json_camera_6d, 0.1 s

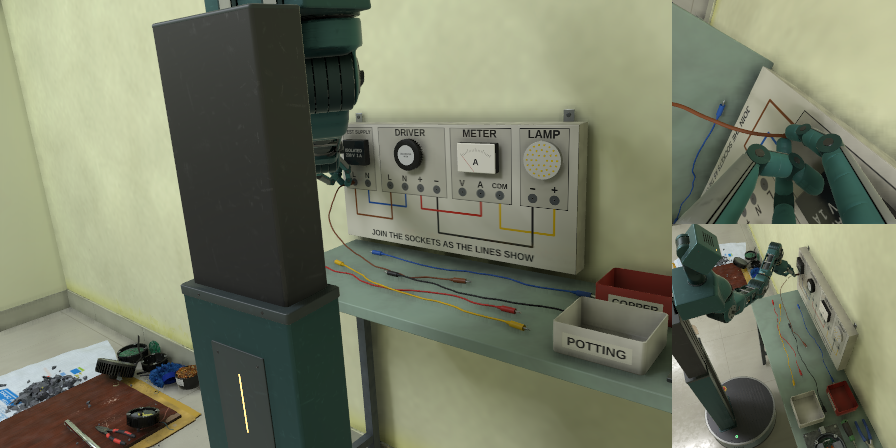R 19 -115 1607, 53 53 66, 44 -84 33, 17, tips 0 29 106, 9 5 154, -9 5 154. Base. Camera 1357, -9 -96 -26
{"arm": {"position": [0.019, -0.115, 1.607], "rotation": [-0.725, -0.113, 0.679, 0.436, -0.839, 0.326], "gripper": 0.017, "thumb": [0.000, 0.029, 0.106], "index": [0.009, 0.005, 0.154], "middle": [-0.009, 0.005, 0.154]}, "base": [0.000, 0.000, 0.000]}

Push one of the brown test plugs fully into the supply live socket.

{"arm": {"position": [0.020, -0.115, 1.608], "rotation": [-0.726, -0.114, 0.678, 0.436, -0.839, 0.325], "gripper": 0.018, "thumb": [0.000, 0.029, 0.106], "index": [-0.010, -0.006, 0.141], "middle": [0.009, -0.005, 0.143]}, "base": [0.000, 0.000, 0.000]}
